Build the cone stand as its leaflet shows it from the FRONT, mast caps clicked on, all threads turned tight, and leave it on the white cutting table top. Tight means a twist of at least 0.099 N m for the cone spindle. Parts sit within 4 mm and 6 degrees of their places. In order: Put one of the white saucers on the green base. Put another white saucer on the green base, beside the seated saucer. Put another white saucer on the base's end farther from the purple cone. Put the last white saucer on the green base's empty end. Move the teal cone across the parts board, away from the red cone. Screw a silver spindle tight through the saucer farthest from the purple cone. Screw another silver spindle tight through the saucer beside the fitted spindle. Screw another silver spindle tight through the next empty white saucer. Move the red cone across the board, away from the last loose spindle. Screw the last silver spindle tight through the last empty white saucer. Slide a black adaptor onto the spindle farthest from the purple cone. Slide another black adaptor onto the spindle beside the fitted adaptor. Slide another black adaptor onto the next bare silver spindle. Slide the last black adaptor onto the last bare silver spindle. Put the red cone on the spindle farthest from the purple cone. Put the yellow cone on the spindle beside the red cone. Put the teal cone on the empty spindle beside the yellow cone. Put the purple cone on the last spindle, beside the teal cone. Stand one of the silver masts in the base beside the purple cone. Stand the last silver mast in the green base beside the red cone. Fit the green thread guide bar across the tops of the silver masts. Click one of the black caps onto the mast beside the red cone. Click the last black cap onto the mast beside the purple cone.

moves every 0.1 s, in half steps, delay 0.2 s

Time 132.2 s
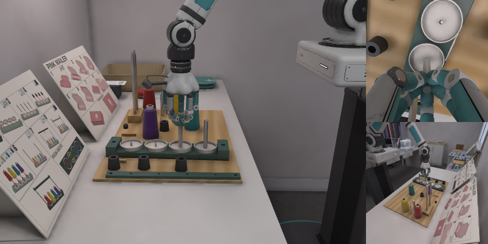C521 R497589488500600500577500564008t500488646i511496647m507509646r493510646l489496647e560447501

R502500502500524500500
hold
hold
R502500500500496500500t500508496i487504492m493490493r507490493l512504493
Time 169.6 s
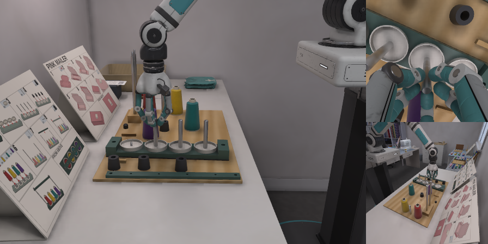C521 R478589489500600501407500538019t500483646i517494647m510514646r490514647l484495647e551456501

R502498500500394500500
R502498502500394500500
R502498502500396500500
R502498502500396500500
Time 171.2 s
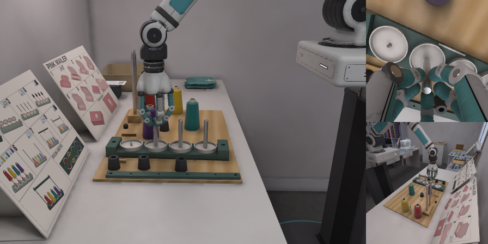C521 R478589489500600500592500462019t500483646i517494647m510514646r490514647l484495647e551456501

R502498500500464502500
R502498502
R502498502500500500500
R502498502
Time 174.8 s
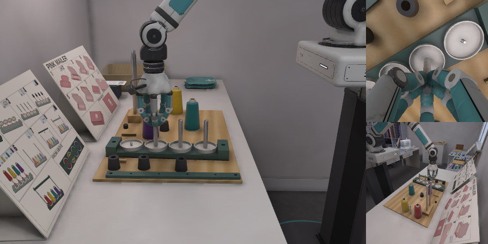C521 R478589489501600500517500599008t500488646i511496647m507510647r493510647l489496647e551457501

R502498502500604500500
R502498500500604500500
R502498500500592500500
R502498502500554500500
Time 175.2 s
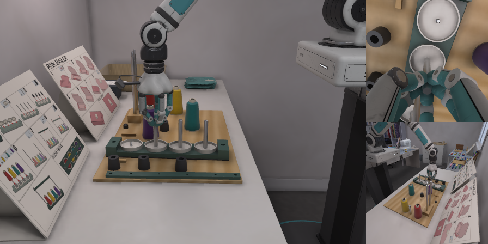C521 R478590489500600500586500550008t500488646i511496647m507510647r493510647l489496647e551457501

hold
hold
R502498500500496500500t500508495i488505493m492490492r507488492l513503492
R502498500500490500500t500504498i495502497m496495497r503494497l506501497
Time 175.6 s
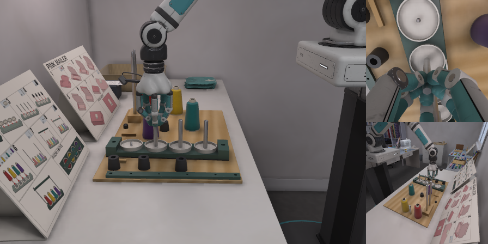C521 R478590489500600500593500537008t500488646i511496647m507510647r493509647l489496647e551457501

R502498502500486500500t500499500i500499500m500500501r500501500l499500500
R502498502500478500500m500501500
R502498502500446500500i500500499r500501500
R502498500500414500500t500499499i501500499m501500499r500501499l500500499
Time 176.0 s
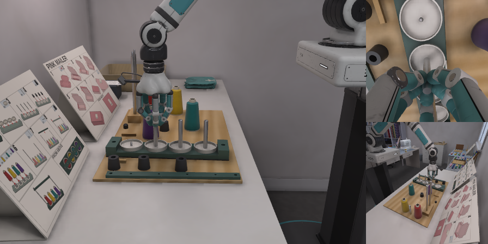C521 R478589489500600500589499546011t500486647i513496647m508511648r492511648l487496647e551457501

R502498500500398500500t500498499i502499499m502501499r499501499l498500499
R502498502500396500500t500496500i504498500m503503500r498503500l496499500
R502498502498396500500m503503499r498503500
R502498502498394500500m502502500
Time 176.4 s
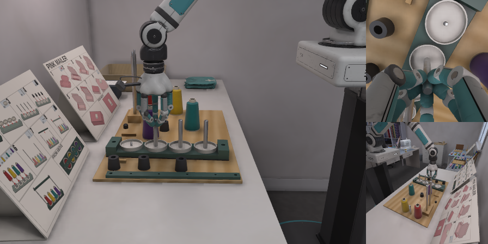C521 R478589489500600501538499593015t500484646i515495646m509512647r491512647l486495646e551457501

R502498502500394500500i501500500m500501500
R502498502500396500500
R502498502500396500500
R502498502500396500500
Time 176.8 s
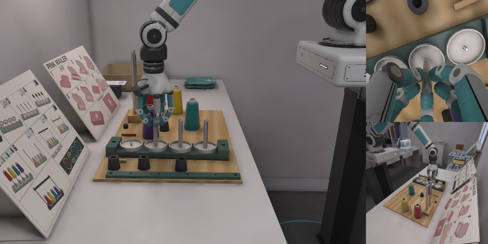C521 R478589489500600501461500592020t500482647i517494646m510515647r489514647l483495647e551457501

R504498503500396500500
R504498503500394500500
R502498502500394500500
R502498500500396500500
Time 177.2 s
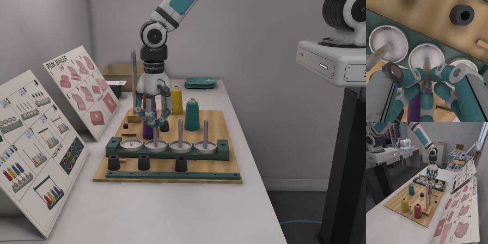C521 R478590489500600501404500528020t500482647i517494646m510515647r489514647l483495647e551457501

R502498500500396500500
R502498502500396500500
R502498502500396500500
R502498502500394500500
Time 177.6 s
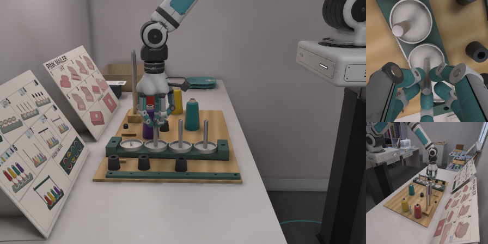C521 R478590489500600500408500461020t500482647i517494646m510515647r489514647l483495647e551456501

R502498500500394500500
R502498502500396500500
R502498502500396500500
R502496502500396500500
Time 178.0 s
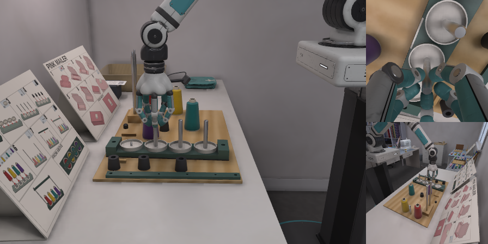C521 R478590489500600500462500407020t500482647i517494646m510515647r489514647l483495647e551457501

R502496500500396500500
R502498500500396500500
R502498502500394500500
R502498502500394500500
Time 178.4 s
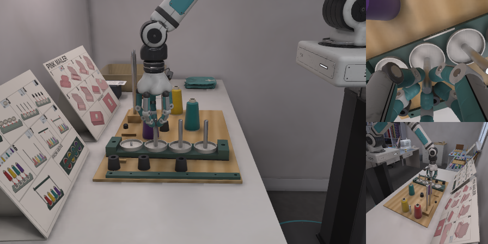C521 R478589489500600500538500408020t500482647i517494646m510515647r489514647l483495647e551457501

R502498502500396500500
R502498502500396500500
R502498502500396500500
R502498502500422502500
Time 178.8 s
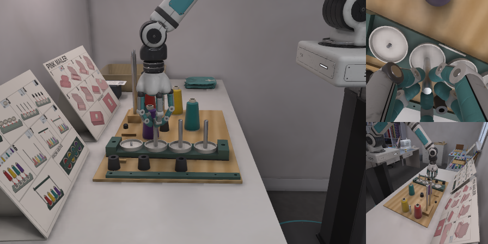C521 R478589489501600500592500462020t500482647i517494646m510515647r489514647l483495647e551457501

R502498500500464502500
hold
hold
Rm500499500r501499500l501500500
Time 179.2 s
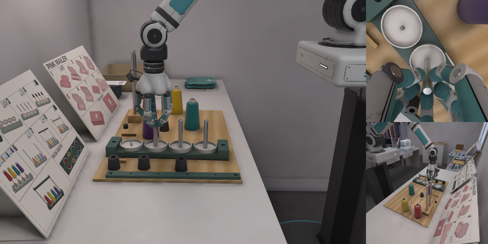C521 R478589489500600500600500496020t500482647i517494646m510515647r489514647l483495647e551457501

R502498502500504500500t500504500i497501500m498496500r503497500l504501500
R502498502500508500500t500505500i496501500m497496500r503496500l505502500
R504498503500514500500t500505500i496501500m497495500r503495500l506502500
R504498503500524500500t500505500i495502500m497495500r503495500l506502500
R502498502500554500500t500500499i495502500m499499499l502501499
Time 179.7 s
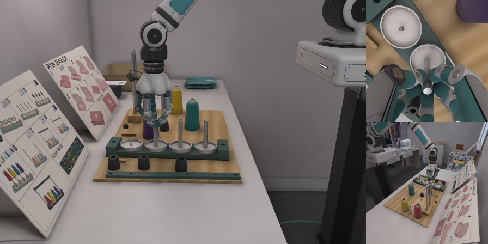C521 R478589489500600500600500492013t500486647i514495647m509512647r492512647l487496647e551457501

R502498502500586500500t500502499i498501499m497497498r502497498l504501498
R502500502500602500500t500506496i493502495m494493494r505492494l509503494
R502500502500604500500t500510495i489504492m491489492r508488491l515504491
R502498502500604500500t500511494i487505491m490488491r509487490l516504490
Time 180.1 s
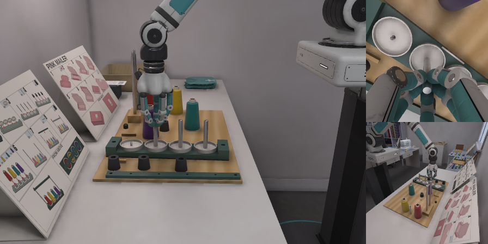C521 R478589489500600501579500439009t500487647i512495647m508510647r493510648l488497648e551457501

R502498502500604502500
R502498502500606502500
R502496502500606500500r508487491
R502496502500604500500
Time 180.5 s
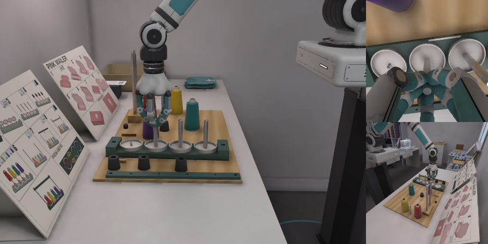C521 R478590489500600500523501403008t500488646i512496646m507509647r494510647l489497647e551457501

R502498502500604500500
R502496500500606500500
R502496500500606500500
R502498502500604502500
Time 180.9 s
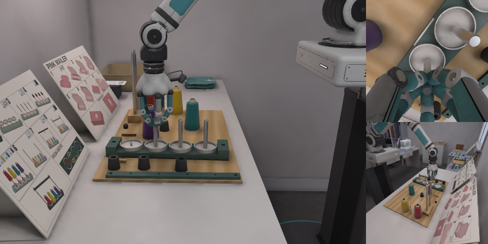C521 R478590489500600501447501415008t500488646i512496646m507509647r493509647l489497647e551457501

R502498502500604502500
R502496502498604500500
R502498500498604500500
R502498500500606500500
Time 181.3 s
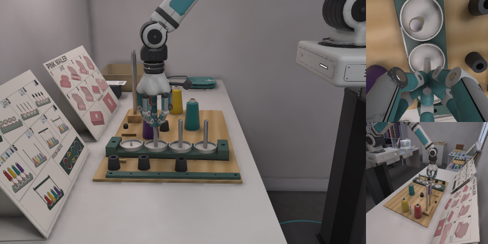C521 R478590489500600501403500477008t500488646i511496646m507509647r493509647l489497647e551457501

R502496500500606500500
R502498500500604502500l516503491
R502498502500604502500
R502496500500606500500
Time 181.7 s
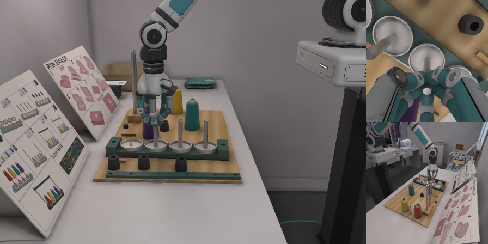C521 R478590489500600500415500552008t500488646i511496646m507509647r493509647l489497647e551457501

R502498500500606500500
R502498500500604502500
R502498502500604502500
R502498502500604500500
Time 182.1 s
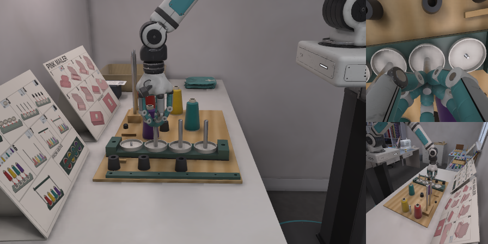C521 R478590489500600501477499597008t500488646i511496646m507509647r493509647l489497647e551457501

R502498502500606500500
R502498502500606502500
R502498502500604502500
R502498502500604500500
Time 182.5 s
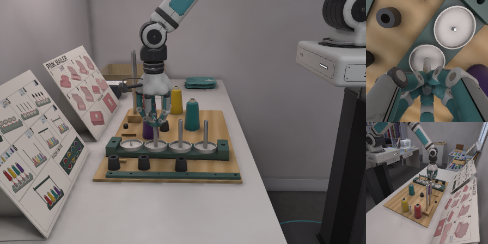C521 R478590489500600501552499585008t500488646i512496646m507509647r493509647l489497647e551457501

R502498502500578500500
R502498502500536500500
hold
hold
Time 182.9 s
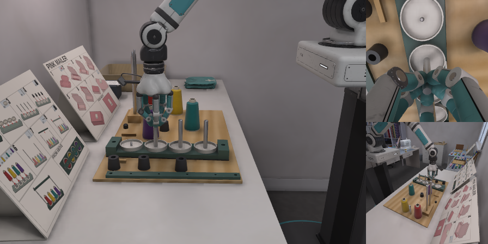C521 R478590489500600500593500538008t500488646i512496646m507509647r493509647l489497647e551457501

R502498502500496502500t500507497i492504495m493492495r505490494l511501494
R502498502500492502500t500502499i497501499m498498499r502497499l503500499
R502498502500486500500t500499500i501500500m501500500r500501500l499500500
R502498502500476500500
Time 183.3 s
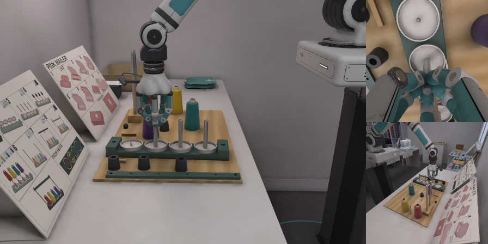C521 R478590489500600500592500538008t500488647i512496646m507510647r493509647l489496647e551457501

R502498500500446500500t500499499i501500499m501500499r500501499l500500499
R502498500500414500500m501501499l499500499
R502498502500398500500t500497499i503498499m502503499r498503499l497499499
R502498502500394500500t500497500i503498500m502503500
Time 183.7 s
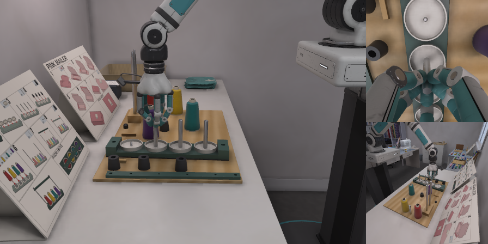C521 R478590489500600500577500564012t500486646i514496646m509511647r492511647l487496647e551457501

R502498502500394500500
R502498502500394500500i501500501l498499501
R502498502500396500500l498500500
R502498502500396500500l499500500
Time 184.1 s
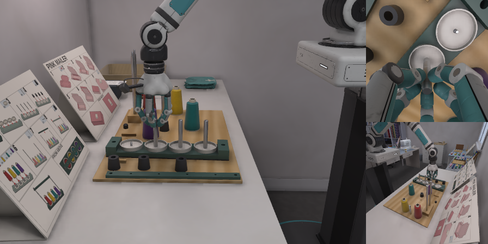C521 R478590489500600500508500600018t500483646i516494646m510514646r490514646l484495647e551457501

R502498500500394500500
R502498500500394500500
R502498502500396500500
R502498502500396498500
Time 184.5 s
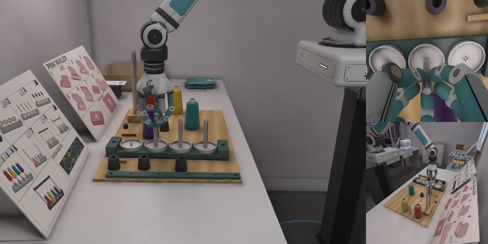C521 R478590489500600500428499570019t500483646i516494646m511514647r490514646l483495647e551457501

R502498502500394498500
R502498502500394500500
R502498502500396500500
R502498502500396500500
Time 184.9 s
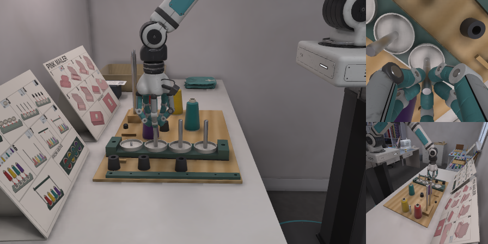C521 R478590489500600501400500508019t500483646i516494646m511514647r490514646l483495647e551457501

R502498500500394500500
R502498500500394500500
R502498502500394500500
R502498502500396500500
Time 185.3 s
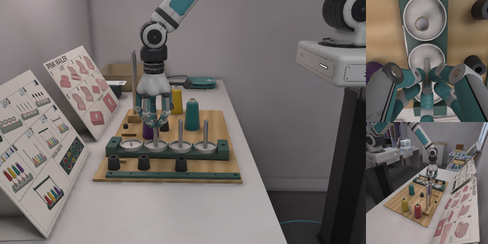C521 R478590489500600500431500428019t500483646i516494646m511514647r490514646l483495647e551457501

R504498503500396500500
R504498501500402500500
R502496502500438500500
R502496502500478500500
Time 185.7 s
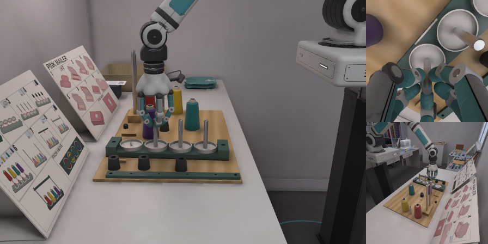C521 R478590489500600500500500400019t500483646i516494646m511514647r490514646l483495647e551457501

R502498502
R502498500500500500500
Rt500501500i499501500m499499500r501499500l502500500
R502498502500504500500t500504500i496502500m497496500r503496500l505501500
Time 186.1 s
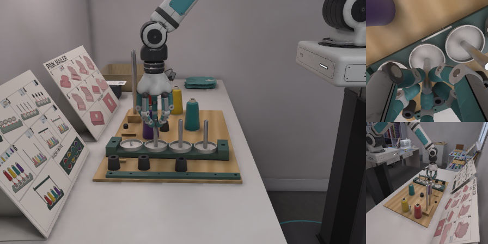C521 R478590489500600500510500400019t500483646i516494646m511514647r490514646l483495647e551457501

R502498502500508500500
R502498502500514500500t500504500i495501500m497496500r503496500l505502500
R502498502500524500500t500504500i495501500m496496500r503496500l505502500
R502498502500554500500t500502499i496501498m497496498r502496498l505502498
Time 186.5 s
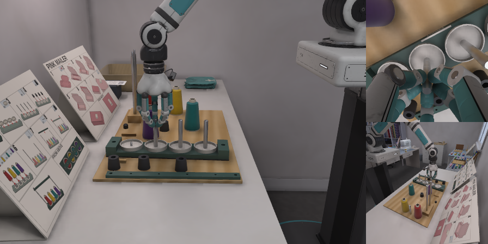C521 R478590489500600500504500400011t500486647i513496647m508511647r492511647l487496647e551457501

R502500502500588502500t500509495i487505491m491488491r508488491l514504491
R502500502500604502500t500515490i479508484m486481483r513481483l522507483
R502498502500606500500t500517489i476508482m484480481r514480482l524507481
R502498502498606500500i477508483m485481482
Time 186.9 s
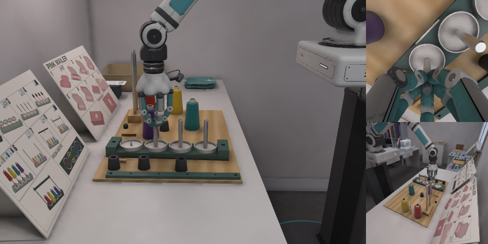C521 R478590489500600501459500409008t500488646i512496646m507509647r493509646l489496647e551457501

R502496502498606500500l523507483
R502496500500606500500r513481484
R502496500500606500500
R502496500500606502500
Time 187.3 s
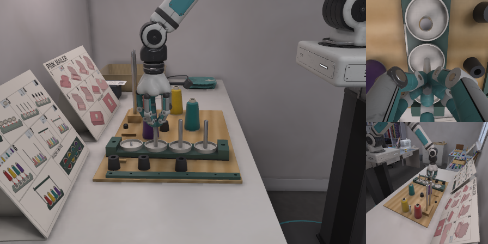C521 R478590489500600500403501475007t500488646i511496646m507509646r494509646l489496646e551457501

R502496502500606502500
R502496502500606500500
R502496500500608500500
R502496500500608500500
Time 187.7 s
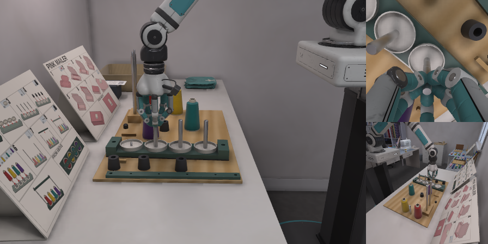C521 R478590489500600500410500543007t500488646i511496646m507509646r494509646l489496646e551457501

R502496500500606502500
R502496502500606502500
R502496502500606502500
R502496500500606500500
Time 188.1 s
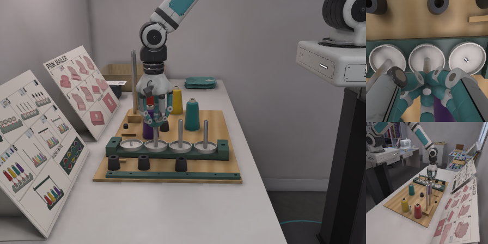C521 R478590489500600501468500595007t500488646i511496646m507509646r494509646l489497646e551457501

R502496500500604500500
R502496502500590500500
R502496502500572502500i478509483l524504483
R502496502500548502500
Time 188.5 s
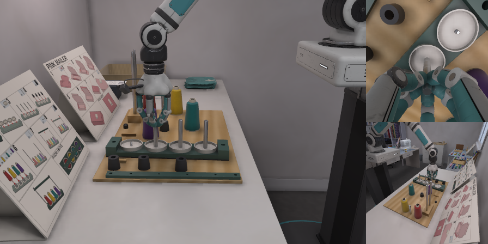C521 R478590489500600501543499590007t500488646i511495646m508508646r495510646l489498646e551457501

R502494502500530500500i479512484m482483483r509478484l524501484
R502494502500524500500i480513484m481484483l524499484
R502494502500522500500
R502494502500522500500t500516489i480515484m480485483r507477484l525497484
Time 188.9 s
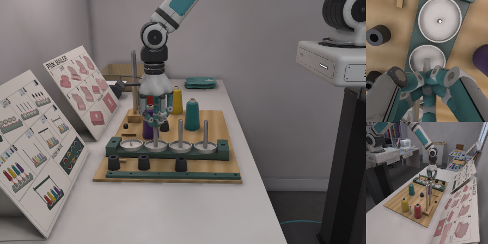C521 R478590489500600500570499572007t500488646i510494646m510507646r497511645l489500646e551457501

R502494502500526500500
R502494502500540500500
R502494502500552502500i480516483m479486483r506476484l525496483
R502498502500500500500
